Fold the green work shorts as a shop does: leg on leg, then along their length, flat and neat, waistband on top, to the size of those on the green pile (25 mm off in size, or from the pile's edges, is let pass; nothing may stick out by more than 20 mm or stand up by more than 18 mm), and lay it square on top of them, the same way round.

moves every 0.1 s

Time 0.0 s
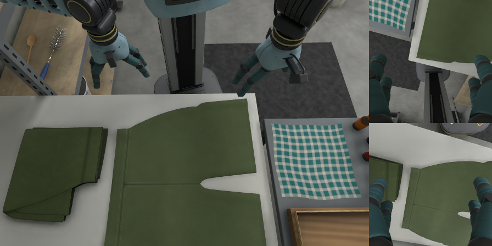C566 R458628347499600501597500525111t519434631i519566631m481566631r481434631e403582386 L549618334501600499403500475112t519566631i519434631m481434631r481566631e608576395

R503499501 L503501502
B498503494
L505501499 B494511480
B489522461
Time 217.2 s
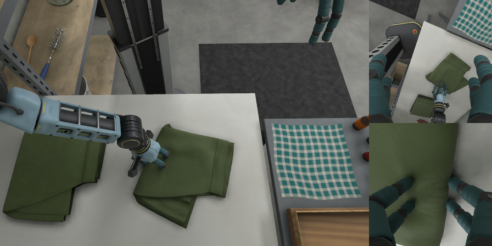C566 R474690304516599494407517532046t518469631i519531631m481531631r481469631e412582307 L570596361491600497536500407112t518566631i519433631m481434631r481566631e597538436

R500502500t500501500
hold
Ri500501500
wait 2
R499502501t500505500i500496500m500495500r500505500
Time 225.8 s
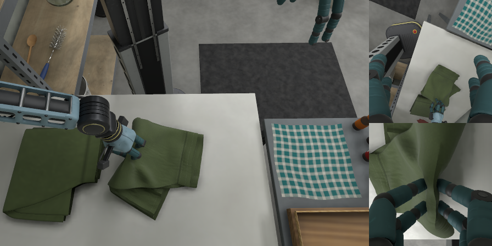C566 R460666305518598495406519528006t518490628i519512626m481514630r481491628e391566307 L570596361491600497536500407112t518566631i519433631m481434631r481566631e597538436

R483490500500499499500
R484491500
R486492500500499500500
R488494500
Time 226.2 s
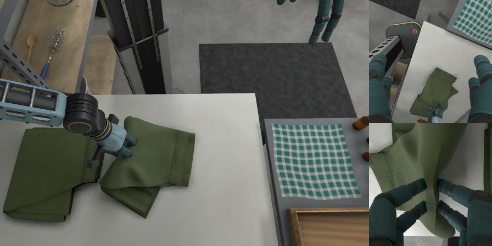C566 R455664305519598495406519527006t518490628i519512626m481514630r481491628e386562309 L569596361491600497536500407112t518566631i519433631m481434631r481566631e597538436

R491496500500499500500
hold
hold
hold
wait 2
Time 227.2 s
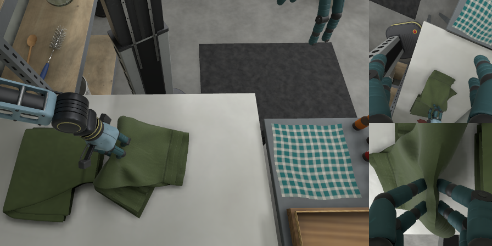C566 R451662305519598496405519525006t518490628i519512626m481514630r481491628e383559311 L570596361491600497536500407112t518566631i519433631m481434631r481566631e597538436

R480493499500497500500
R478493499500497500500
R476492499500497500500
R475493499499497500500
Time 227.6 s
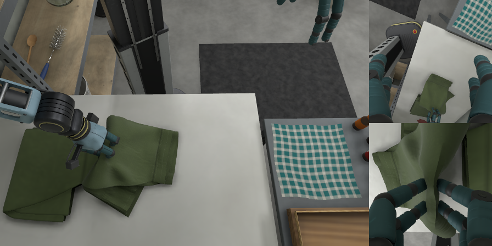C566 R443660304519598496404520522006t518490628i519512626m481514630r481491628e378554314 L569596361491600497536500407112t518566631i519433631m481434631r481566631e597538436

R473493499499497500500
R472493499500497500500
R471493498500496500500
R470494498500496500500
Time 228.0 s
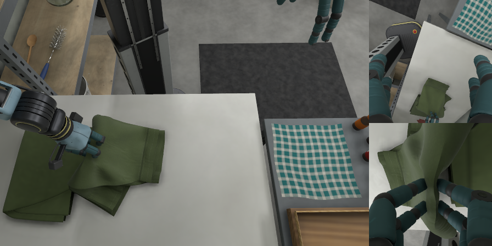C566 R434658304519598496404520518006t519490628i519512626m481514630r481491629e373549318 L569596361491600497536500407112t518566631i519433631m481434631r481566631e597538436

R469495498500496500500
R468496498500496500500
R467497498500496500500
R467498498500496500500
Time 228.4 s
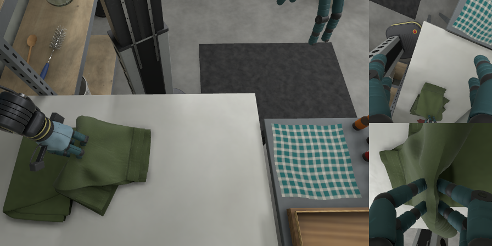C566 R423657303520598497403520513006t519490628i519512626m481514630r481491628e369543323 L569596360491600497536500407112t518566631i519433631m481434631r481566631e597538436

R467499498
R467499498500497501500
R467499498500497501500
R468499498500497501500
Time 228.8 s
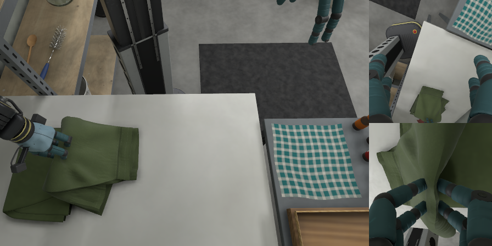C566 R412657303519598498402519510006t519490628i519512626m481514630r481491628e367539327 L569596360491600497536500407112t518566631i519433631m481434631r481566631e597538436

R469499498500497501500e493493510
R470499498500497501500
R471499498
R472499499500498501500
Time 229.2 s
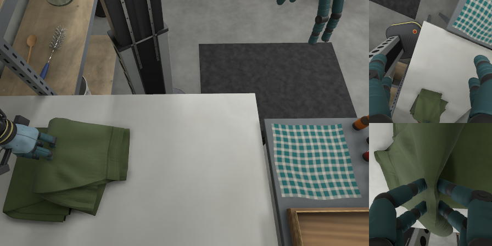C566 R402657302519598499402519507006t519490628i519512626m481514630r481491628e365537330 L569596361491600497536500407112t518566631i519433631m481434631r481566631e597537436

R474499499500498501500
R476499499500497501500
R477499499
R479499499499498500500
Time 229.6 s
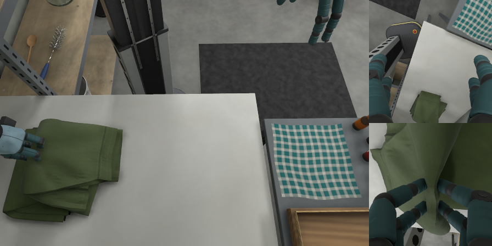C566 R394657302518598499402518505006t519490628i519512627m481514630r481491628e365535332 L569596360491600497536500407112t518566631i519433631m481434631r481566631e597537436

R481499500499498500500
R483499500i500470482
R489499500
R494499500
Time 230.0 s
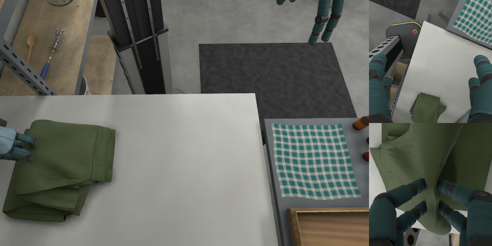C566 R389657302518598499402518503006t519490628i519512627m481514630r481491628e364534333 L569596361491600497536500407112t518566631i519433631m481434631r481566631e597537436

hold
hold
hold
hold
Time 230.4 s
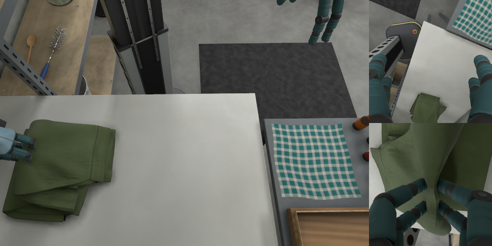C566 R389657301518598499402518503006t519490628i519512627m481514630r481491628e364534333 L569596360491600497536500407112t518566631i519433631m481434631r481566631e597537435

hold
R500499503
hold
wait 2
R496499501500499500500
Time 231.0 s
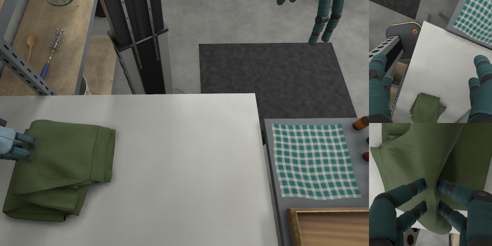C566 R389657302518598499402518503006t519490628i519512627m481514630r481491628e364534333 L569596360491600497536500407112t518566631i519433631m481434631r481566631e597537435

R491499501
R487500501
R484501500500499501500
R483502500
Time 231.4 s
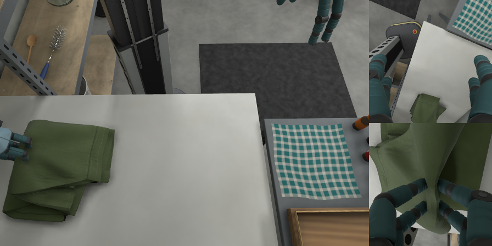C566 R386657302518598499402518503006t519490628i519512627m481514630r481491628e364534334 L569596360491600497536500407112t518566631i519433631m481434631r481566631e597537436

R482503500501499501500
R482504500
R483505500500498501500
R484507500
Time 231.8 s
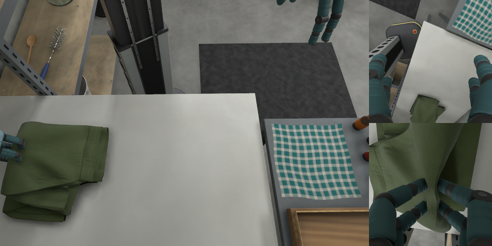C566 R380659302517599500402517502006t519490628i519512627m481514630r481491628e364535333 L569596360491600497536500407112t518566631i519433631m481434631r481566631e597537435

R485509501
R486512501
R488513500500500501500
R489515500
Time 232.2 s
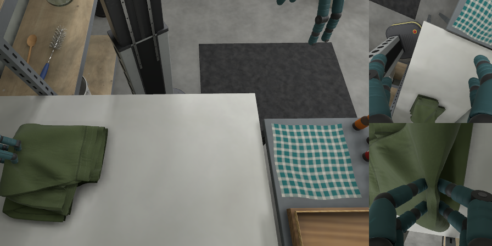C566 R375663302517599500401517501006t519490628i519512627m481514630r481491628e365538332 L569596360491600497536500407112t518566631i519433631m481434631r481566631e597537435

R492515500
R493514501
R495512501
hold
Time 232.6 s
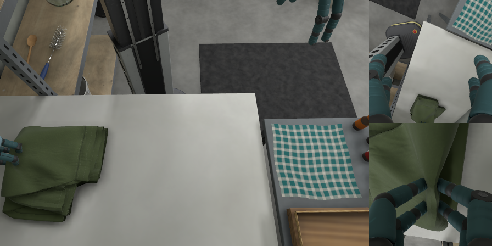C566 R373668302516599500401516501006t519490628i519512627m481514630r481491628e366542328 L569596360491600497536500407112t518566631i519433631m481434631r481566631e597537435

hold
hold
R499500502
hold
hold
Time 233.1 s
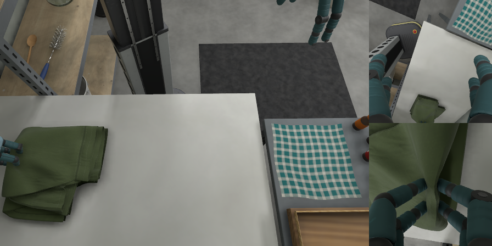C566 R373669302516599500401516501006t519490628i519512627m481514630r481491628e367542327 L569596360491600497536500407112t518566631i519433631m481434631r481566631e597537435

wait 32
R499501501
R498503501
R498505501
R497506501
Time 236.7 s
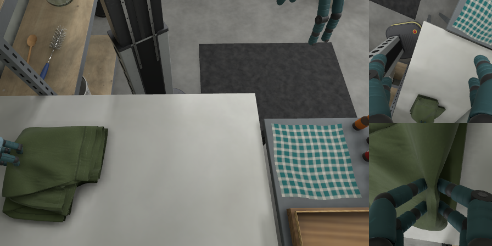C566 R372670302516599500401516501006t519490628i519512627m481514630r481491628e367543327 L569596360491600497536500407112t518566631i519433631m481434631r481566631e597537435

R498506501
R497506501
R497506501
R498506501
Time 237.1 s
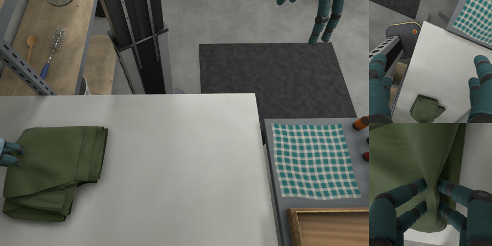C566 R371672302516599500401516501006t519490628i519512627m481514630r481491628e368545325 L569596360491600497536500407112t518566631i519433631m481434631r481566631e597537435

R497507502
R498507501
R498507501
R497506501499500501500
